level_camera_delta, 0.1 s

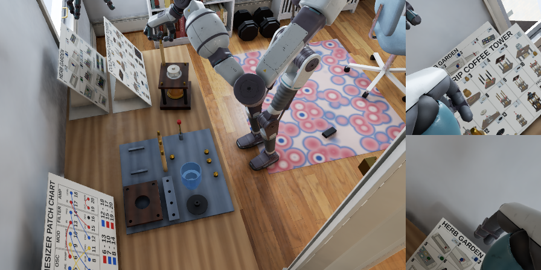R -441 699 1150, 0 100 0, -91 0 -41, 119, tips 21 -14 152, 30 130 154, 6 130 155. L -196 868 1174, -7 100 -1, 100 7 2, 13, tips 24 -35 133, 26 -82 135, 9 -54 93. Base. Camera 1162, 0 80 60, 100 1 0

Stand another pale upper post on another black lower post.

R500501500t500500500i500500500m500500500 L500462496500500500501t501500500i500500500m500500500 B500500500
